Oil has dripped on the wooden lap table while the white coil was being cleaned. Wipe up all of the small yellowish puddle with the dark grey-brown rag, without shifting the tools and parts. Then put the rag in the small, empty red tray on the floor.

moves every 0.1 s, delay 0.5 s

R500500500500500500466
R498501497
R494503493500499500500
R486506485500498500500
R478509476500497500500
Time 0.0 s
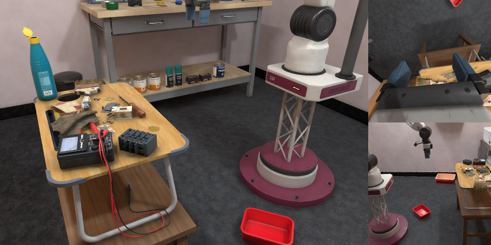C528 R515548552500600500545500411094e626397595

R472512469500496500500
R468513465500495500500
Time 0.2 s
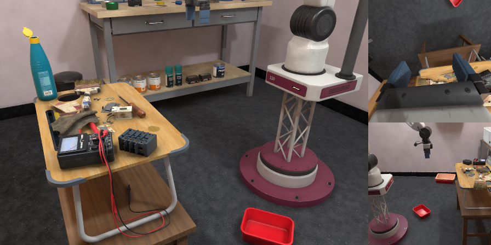C528 R515548552500600500545500411094e626397595

R466514463500495500500
R465515462500495500500
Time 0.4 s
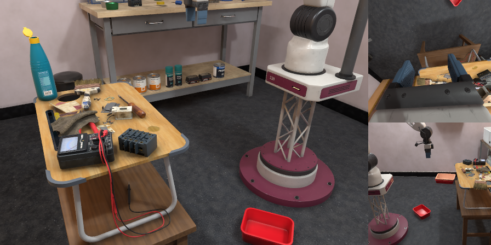C528 R513549550500600500546500411068e624397594

R465515462499495500500
R466515462499495501500
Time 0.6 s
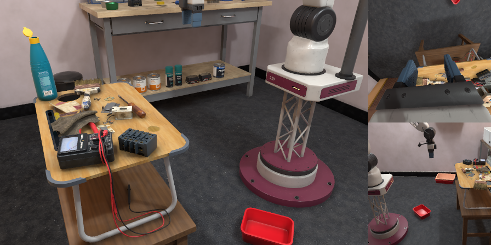C528 R507551544500600500548500413060e619399591

R465514462500495501500
R465514462500495500500
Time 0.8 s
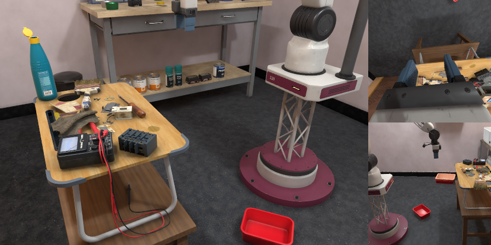C528 R500554536500600500552500414060e611401587

R466514462499495500500
R466515462499495501500
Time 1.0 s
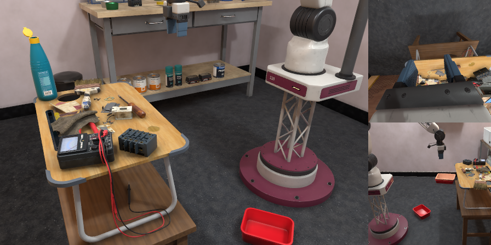C528 R493557528501600501555500416060e602405581

R465515462500495501500
R465515462500495500500
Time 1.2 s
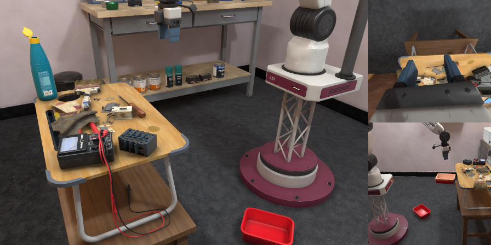C528 R485560520500600500558500418060e594409576

R466515463500495500500
R466515463500495500500
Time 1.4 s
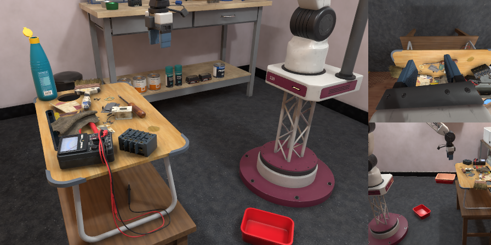C528 R477563512501600500561500421060e586413570

R465514462499495501500
R465514462499495501500
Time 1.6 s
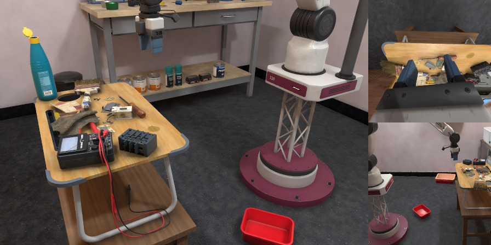C528 R470566504500600500564500423060e579418565

R466515462500495500500
R466515462500495500500
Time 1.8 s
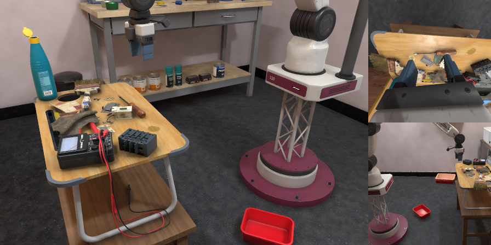C528 R462569496501600500567500426060e572424559

R465514462499495501500
R465514462499495501500
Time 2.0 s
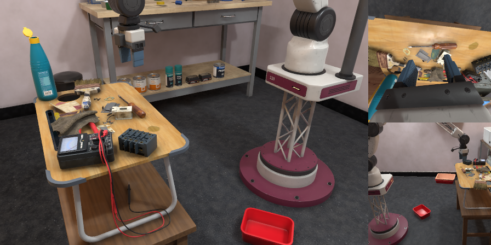C528 R455572488501600501570500428060e565430554

R466515462500496500500
R466515462500495500500
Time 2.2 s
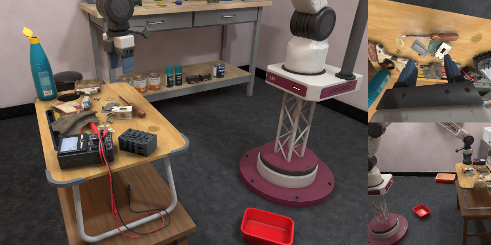C528 R447575479500600500572500431060e559436548

R467515465500495500500
R469513468499496501500
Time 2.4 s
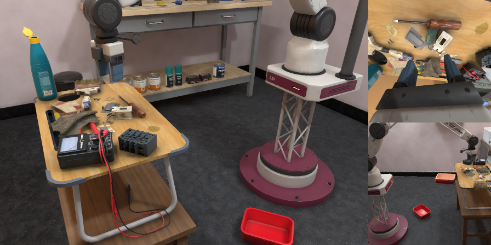C528 R440579471500600500575500434060e553444543

R476510475499497501500
R485506483500498501500
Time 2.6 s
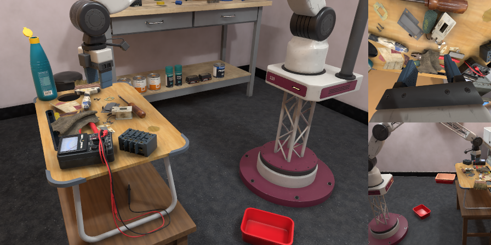C528 R432582463500600500577500436060e547452538

R492502491500499500500
hold
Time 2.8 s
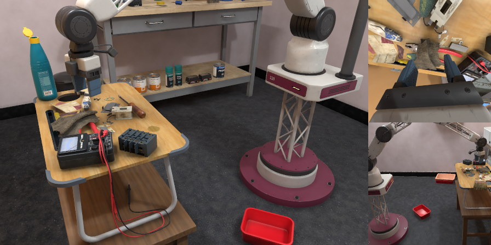C528 R425585455501600501579500439060e542461532

hold
hold
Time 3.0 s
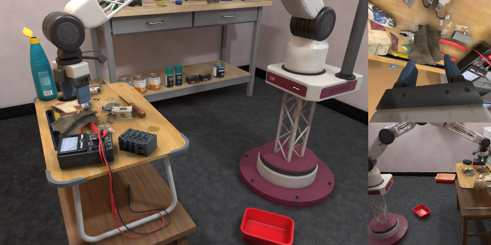C528 R418588449500600500581500442060e537470528

R500501500
R500505503
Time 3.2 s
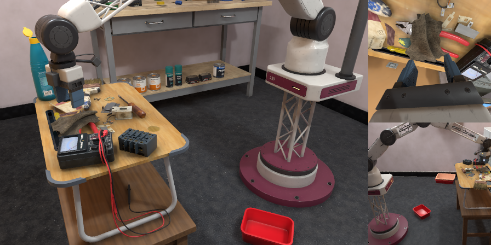C528 R416589446500600500582500443060e535475526

R501512506
R501520509
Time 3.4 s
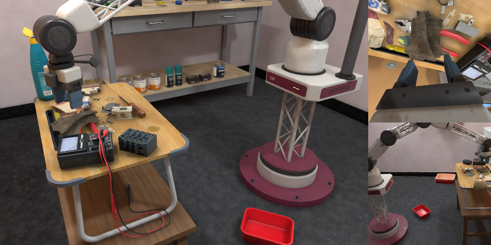C528 R415589445500600500582500443060e534476525

R501525511
R501526509
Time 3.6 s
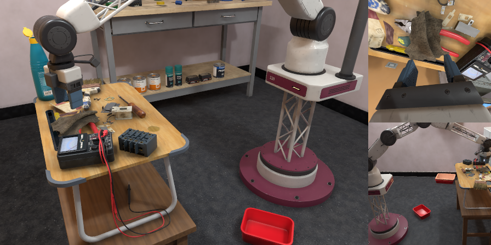C528 R415589445500600500582500443060e534476525

R501522505
R500518502
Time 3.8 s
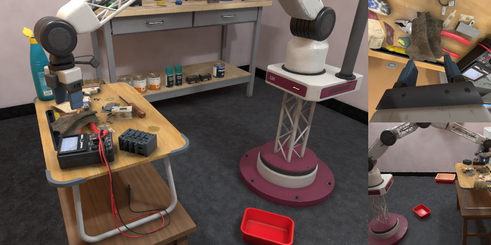C528 R415590446500600500582500443060e534476525

R500514501
R500509500
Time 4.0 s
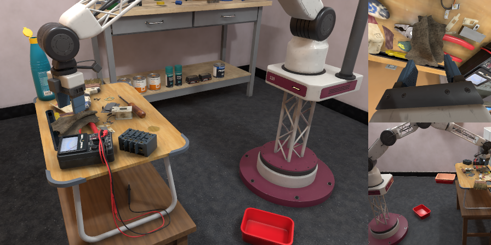C528 R416595448500600500582500443060e533477526

R500503500
hold
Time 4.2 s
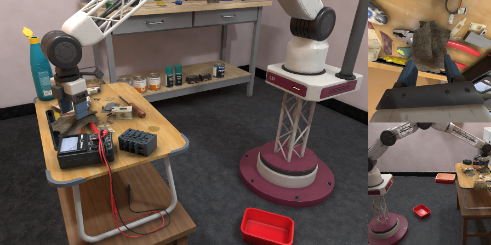C528 R416600450500600500582500443060e532478526

hold
R500500500500500500490
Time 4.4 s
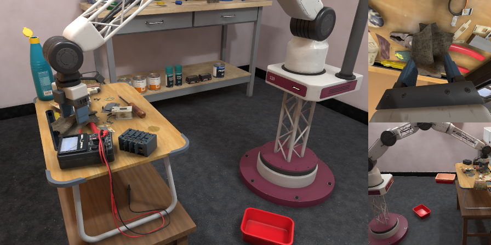C528 R416604450500600500582500443060e532480526

R500500500500500500490
R500500500500500500490
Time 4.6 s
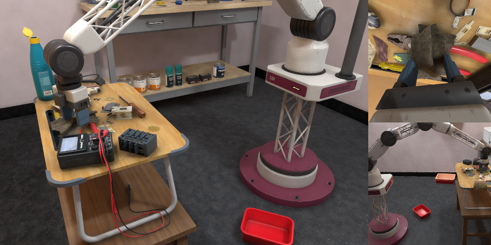C528 R416605450500600500582500443060e531481525

hold
R500500500500500500490
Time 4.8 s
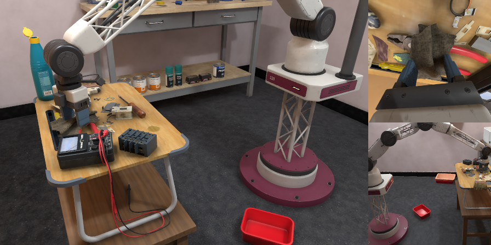C528 R416605450500600500582500443060e531481525

R500500500500500500490
R500500500500500500490
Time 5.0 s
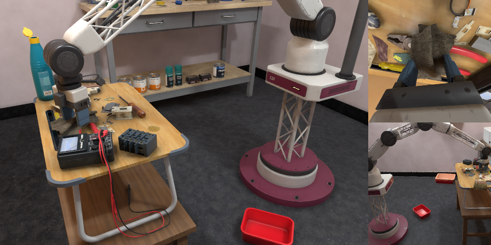C528 R416605450500600500582500443060e531481525

hold
R500500500500500500490
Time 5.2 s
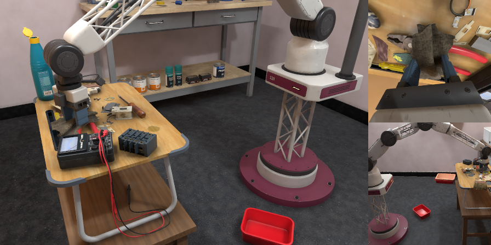C528 R416605450500600500582500443050e531481525

R500500500500500500490
R500500500500500500490
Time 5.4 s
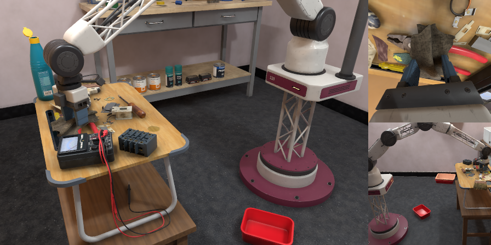C528 R416605450500600500582500443050e531481525

R500500500500500500490
R500500500500500500490
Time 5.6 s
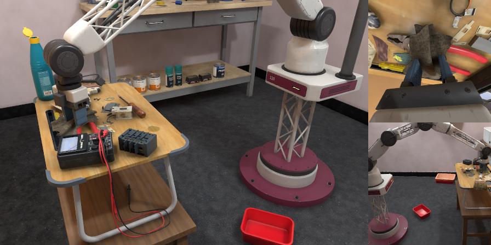C528 R416605450500600500582500443040e531481525

R500500500500500500490
hold
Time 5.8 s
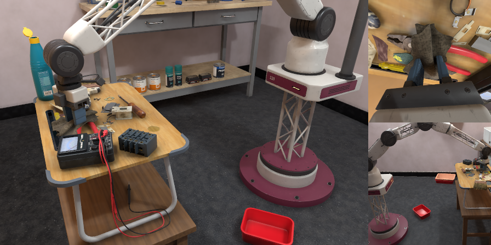C528 R416605450500600500582500443030e531481525

R500500500500500500490
R500500500500500500490
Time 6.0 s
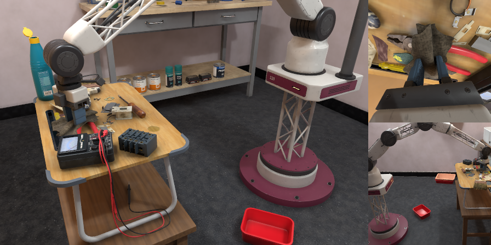C528 R416605450500600500582500443030e531481525

R500500500500500500490
hold
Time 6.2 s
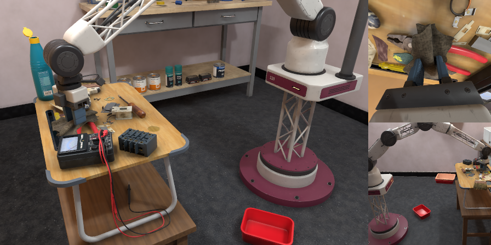C528 R416605450500600500582500443024e531481525

hold
R500500500500500500495
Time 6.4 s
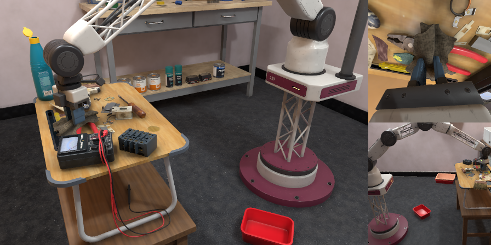C528 R416605450500600500582500443020e531481525

R500500500500500500495
hold
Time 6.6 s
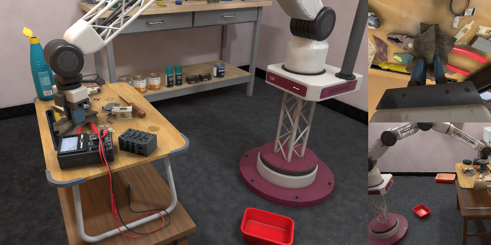C528 R416605450500600500582500443020e531481525

hold
R500499500
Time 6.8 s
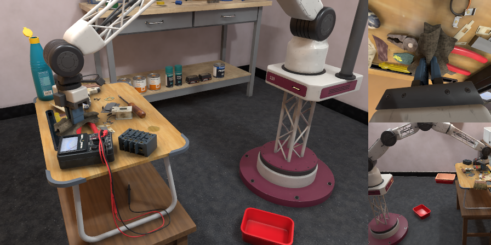C528 R416605450500600500582500443010e531481525

R500494500500500500490
R500485500
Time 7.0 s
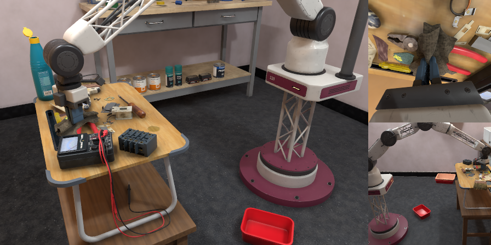C528 R416605450500600500582500443006e531481525

R500473500
R501464500
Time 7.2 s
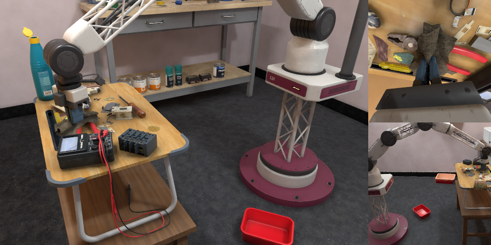C528 R416605450500600500582500443006e531481525

R502459500
R506459500500501500500
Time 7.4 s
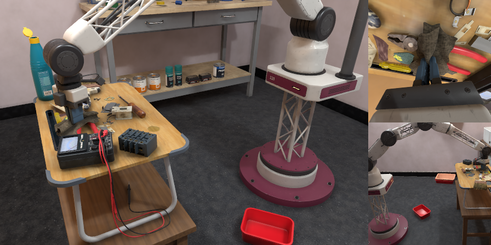C528 R416605450500600500582500443006e531481525

R515467500500503500500
R527476499500507500500
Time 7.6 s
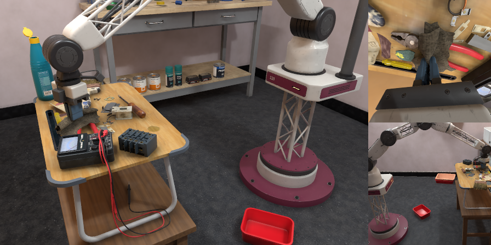C528 R416601450500600500582500443005e532480526

R540488498500511500500
R548497498500514500500
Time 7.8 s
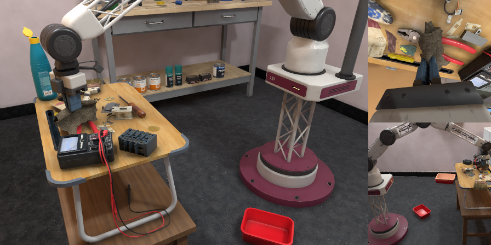C528 R416593450500600500582500443005e534476527

R552502499500515500500
R552503499500515499500
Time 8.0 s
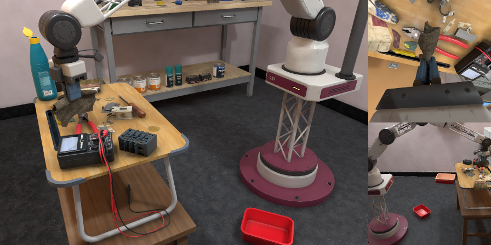C528 R418584450500600500581500442005e536471528

R553503498500514499500
R552503499500514500500
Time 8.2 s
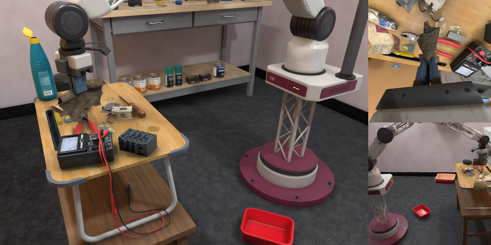C528 R425580450500600500577500437005e540464529

R553503498500514500500
R551503498500514499500
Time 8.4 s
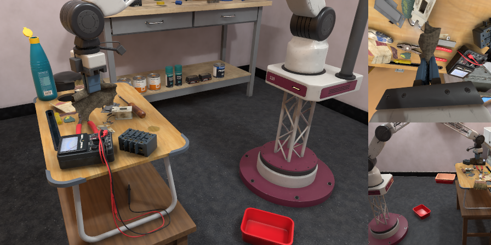C528 R436580449499600500570500428005e547458530

R547503499500513499500
R540502499500511500500
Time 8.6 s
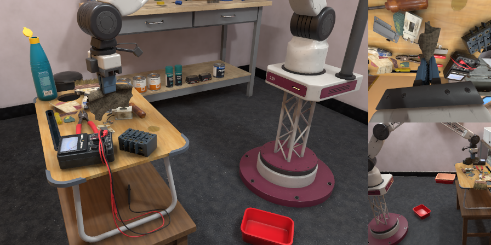C528 R447581449500600500562500421005e553452530

R528501500500508500500
R517501500501505499500
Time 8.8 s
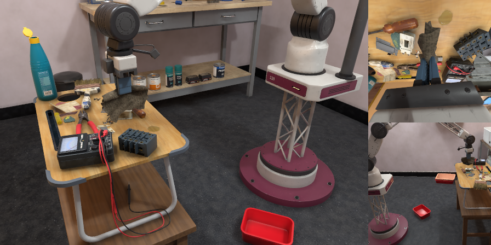C528 R459581449499600500553500415005e559447531

R507500500
hold
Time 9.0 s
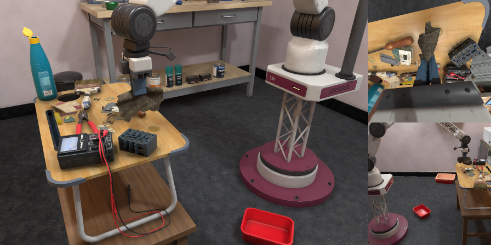C528 R469582448500600500544500410005e565442531

hold
hold
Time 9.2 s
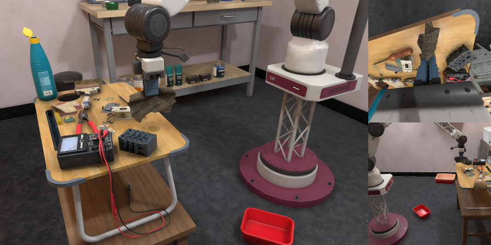C528 R477582448499600500537500407005e570439531

hold
hold
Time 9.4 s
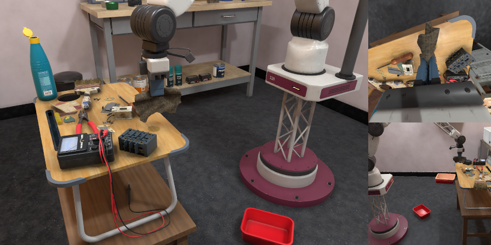C528 R480582448500600500534500406004e572438531

R499499500
hold
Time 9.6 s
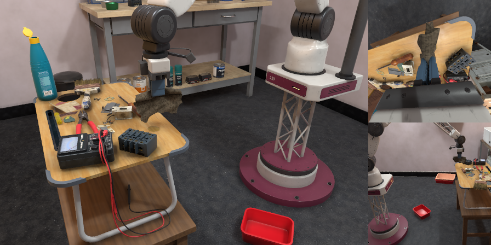C528 R480583448500600500534500406004e572438531

hold
hold
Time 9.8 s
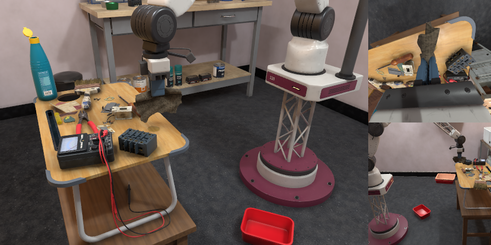C528 R480583448500600500534500406004e572438531

hold
R500507500
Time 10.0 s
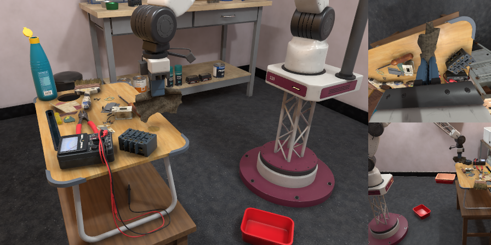C528 R480583448500600500534500406004e572438531

R500516500
R500530500e489510490
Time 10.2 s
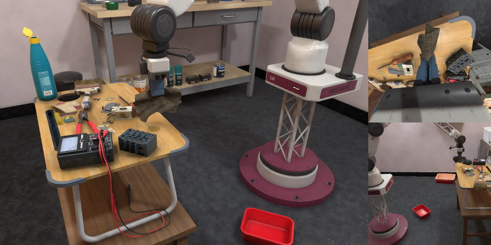C528 R480582448500600500534500406004e572438531

R500538500
R501540501
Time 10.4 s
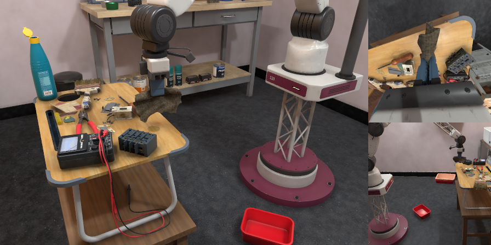C528 R480582448500600500534500406004e572438531

R500533500
R500527500
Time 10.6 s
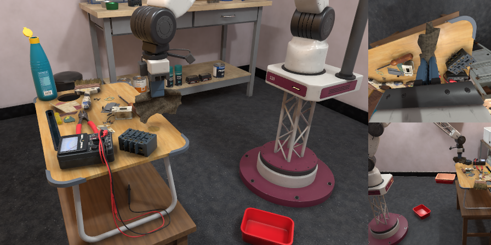C528 R480584448500600500534500406004e572438531

R499523500
R498519503
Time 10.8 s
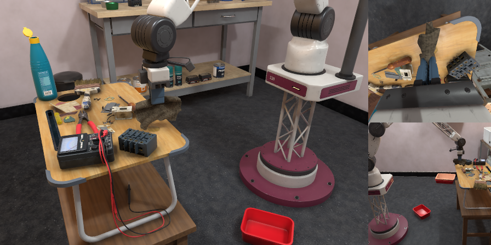C528 R480591448500600500534500406004e570440529

R496514505
R491507507
